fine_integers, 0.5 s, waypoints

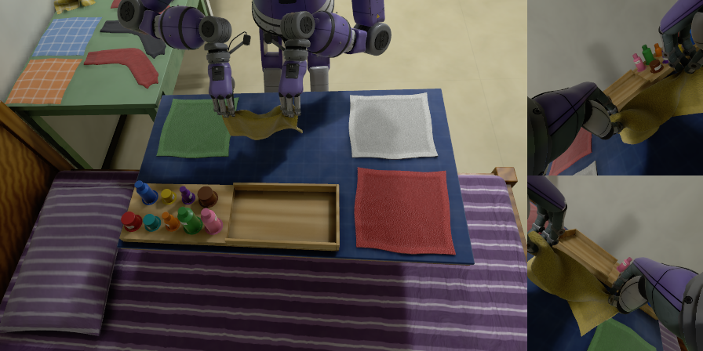R 370 -155 168, 13 1 -99, 99 5 14, 1, tips 17 43 122, 21 60 126, 4 58 125, -12 54 122. L 370 16 167, 13 -1 -99, -99 11 -13, 8, tips 17 -39 123, 21 -62 126, 4 -62 126, -13 -59 122. Base. Camera 1073 119 992, -50 -16 -85, -9 99 -13
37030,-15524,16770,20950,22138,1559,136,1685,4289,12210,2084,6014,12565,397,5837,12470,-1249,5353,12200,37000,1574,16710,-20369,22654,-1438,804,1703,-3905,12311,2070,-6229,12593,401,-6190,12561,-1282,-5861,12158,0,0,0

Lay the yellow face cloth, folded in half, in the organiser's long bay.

37030,-15517,16775,20949,22137,1562,0,1922,6695,10987,1986,4006,11736,470,5097,12154,-1249,5427,12199,37002,1576,16715,-20358,22660,-1450,851,1474,-3456,12456,2097,-6056,12581,377,-5441,12563,-1286,-5343,12169,0,0,0
